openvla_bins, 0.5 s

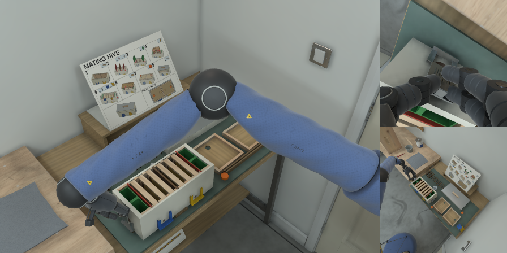R -246 288 1263, 25 48 84, -93 -13 35, 3, tips 0 -15 176, 15 7 177, -15 13 179. Base. Camera 1189, -1 -75 -66

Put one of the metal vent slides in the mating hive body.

132 128 131 131 133 125 0 128 128 128 128 128 128 128 128 128 128 128 128
